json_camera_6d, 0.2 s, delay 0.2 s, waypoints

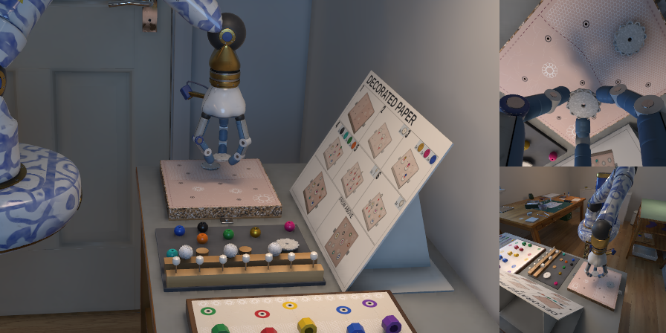R -57 -23 1679, -5 93 37, 87 -14 47, 35, tips 0 -25 146, 22 13 146, -22 13 146. Base. Camera 1474, 5 -93 -37
{"arm": {"position": [-0.057, -0.023, 1.679], "rotation": [-0.484, -0.351, 0.801, 0.873, -0.141, 0.466], "gripper": 0.035, "thumb": [0.000, -0.025, 0.146], "index": [0.022, 0.013, 0.146], "middle": [-0.022, 0.013, 0.146]}, "base": [0.000, 0.000, 0.000]}

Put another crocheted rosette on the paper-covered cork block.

{"arm": {"position": [-0.058, -0.004, 1.685], "rotation": [-0.485, -0.351, 0.801, 0.873, -0.141, 0.466], "gripper": 0.020, "thumb": [0.000, -0.023, 0.145], "index": [0.019, 0.012, 0.145], "middle": [-0.019, 0.010, 0.145]}, "base": [0.000, 0.000, 0.000]}
